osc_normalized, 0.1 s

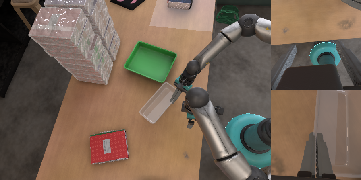R 547 -46 47, 35 50 -79, 86 -50 6, 2. L 457 72 242, 0 0 -100, 0 -100 0, 80. Camera 502 284 1070, 23 -32 -92, -96 -20 -17

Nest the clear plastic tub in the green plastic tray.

[0.001, 0.000, 0.038, 0.000, 0.000, 0.000, 1.00, 0.000, 0.000, 0.000, 0.000, 0.000, 0.000, -1.00]
